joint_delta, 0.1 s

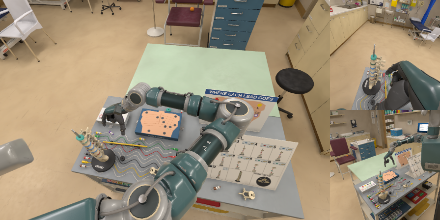R joints 75 66 -83 118 104 -47 6, 433 -85 352, -30 32 -90, 71 71 2, 58, tips 16 -4 125, 15 96 125, 6 44 74, -10 40 66, -21 39 60. Torso joints 874. Base. Camera 21 -208 969, 56 -15 -82, -33 -94 -5

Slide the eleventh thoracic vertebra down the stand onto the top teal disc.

R453530510485569503361484t499511500i499488500m500500500r500500499l500500500 B500500500
